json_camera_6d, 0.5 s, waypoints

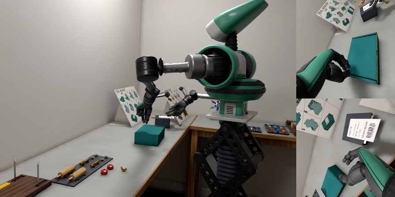R 146 89 1954, -70 27 -66, -35 68 65, 36, tips 15 21 124, 24 72 125, 6 72 125, -10 40 66, -21 40 59. L -13 133 1622, -4 99 16, 40 16 -90, 3, tips 15 -38 123, 23 -57 125, 6 -56 125, -10 -40 65, -21 -39 59. Base. Camera 1292, 5 -99 -14
{"right": {"position": [0.146, 0.089, 1.954], "rotation": [-0.620, -0.685, 0.382, -0.345, 0.676, 0.651], "gripper": 0.036, "thumb": [0.015, 0.021, 0.124], "index": [0.024, 0.072, 0.125], "middle": [0.006, 0.072, 0.125], "ring": [-0.010, 0.040, 0.066], "little": [-0.021, 0.040, 0.059]}, "left": {"position": [-0.013, 0.133, 1.622], "rotation": [0.917, -0.022, 0.399, 0.397, 0.160, -0.904], "gripper": 0.003, "thumb": [0.015, -0.038, 0.123], "index": [0.023, -0.057, 0.125], "middle": [0.006, -0.056, 0.125], "ring": [-0.010, -0.040, 0.065], "little": [-0.021, -0.039, 0.059]}, "base": [0.000, 0.000, 0.000]}

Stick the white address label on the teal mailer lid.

{"right": {"position": [0.209, 0.100, 2.050], "rotation": [-0.417, -0.284, 0.863, 0.033, 0.945, 0.327], "gripper": 0.036, "thumb": [0.015, 0.021, 0.124], "index": [0.023, 0.072, 0.125], "middle": [0.006, 0.072, 0.125], "ring": [-0.010, 0.040, 0.066], "little": [-0.021, 0.040, 0.059]}, "left": {"position": [-0.024, 0.130, 1.615], "rotation": [0.954, -0.006, 0.301, 0.298, 0.172, -0.939], "gripper": 0.008, "thumb": [0.015, -0.035, 0.125], "index": [0.024, -0.058, 0.126], "middle": [0.006, -0.059, 0.125], "ring": [-0.010, -0.040, 0.066], "little": [-0.021, -0.038, 0.059]}, "base": [0.000, 0.000, 0.000]}
